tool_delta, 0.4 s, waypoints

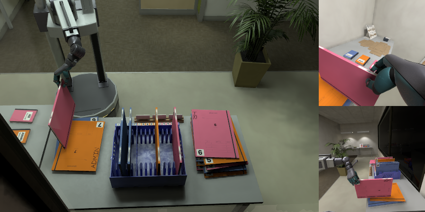R -552 1106 1093, 4 88 -47, -98 -5 -17, 11, tips 18 39 121, 22 67 122, 4 64 122, -13 61 120, -28 78 107. Base. Camera 1359, 2 76 65, 100 -3 0

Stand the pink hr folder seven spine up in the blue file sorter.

R577490537492490492501t499498500i500499500m500499500r500502500l500495500
